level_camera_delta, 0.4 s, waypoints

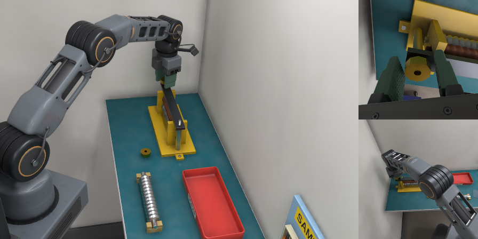R 0 770 1244, 0 100 0, 58 0 -81, 42. Camera 898, 4 60 80, 100 -6 0

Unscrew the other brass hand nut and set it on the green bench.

R499499500500608500500
